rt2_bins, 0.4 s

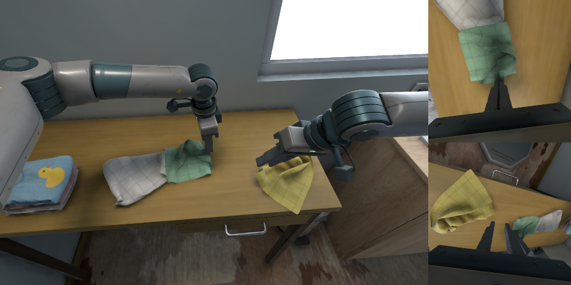R 457 -177 957, 30 37 -88, -15 93 34, 28. L 584 -27 877, 2 -6 -100, 99 14 1, 2. Base. Head -5 49. Camera 134 -8 1423, 65 -5 -75, -8 -100 0

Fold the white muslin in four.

0 128 128 128 128 128 128 199 118 137 143 110 123 175 255 128 128 128 128 128
